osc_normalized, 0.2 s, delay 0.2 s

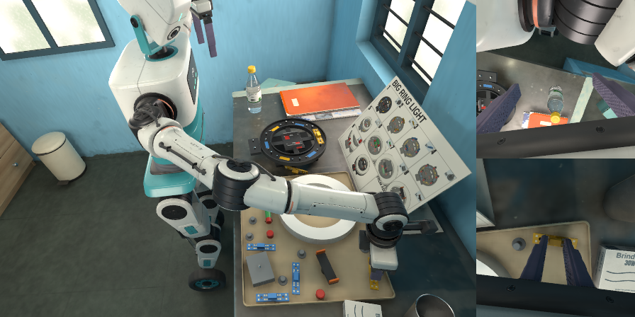R 578 -536 36, 12 -4 -99, -29 -96 0, 28. L 184 223 342, 0 0 -100, -35 93 0, 128. Base. Camera 294 -822 789, -4 70 -71, 99 -6 -11

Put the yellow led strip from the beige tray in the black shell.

[0.001, -0.001, -0.002, 0.000, 0.000, 0.000, 0.57, 0.000, 0.000, 0.000, 0.000, 0.000, 0.000, -1.00, 0.000, 0.000, 0.000]
